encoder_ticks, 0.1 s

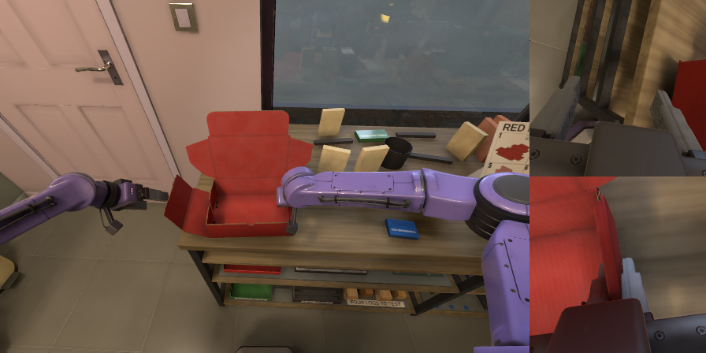R joints 95 32 71 105 -96 -78 103, 550 -79 824, 46 1 -89, 3 -100 0, 13. L joints 104 83 62 108 -66 -47 37, 538 340 848, 46 -39 -80, 2 -89 45, 80. Torso joints 679. Base. Head 0 47. Camera 130 1 1394, 68 0 -73, 0 -100 0
3131,2414,2852,3245,955,1159,3216,13,3227,2988,2759,3272,1296,1509,2469,80,679,0,0,2048,2049,2583

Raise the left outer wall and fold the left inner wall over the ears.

3131,2417,2852,3247,954,1162,3216,9,3158,2943,2796,3304,1266,1605,2522,68,679,0,0,2048,2049,2583
